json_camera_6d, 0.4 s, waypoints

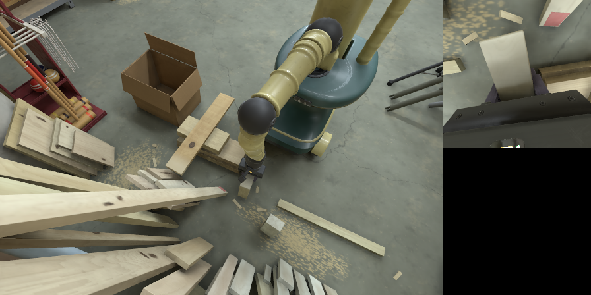R 133 141 1079, -1 51 86, -92 -34 19, 48. Camera 1112, 0 -50 -87
{"arm": {"position": [0.133, 0.141, 1.079], "rotation": [-0.392, 0.789, -0.474, -0.920, -0.343, 0.191], "gripper": 0.048}}

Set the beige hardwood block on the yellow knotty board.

{"arm": {"position": [0.127, 0.074, 1.005], "rotation": [-0.425, 0.778, -0.462, -0.905, -0.355, 0.235], "gripper": 0.038}}
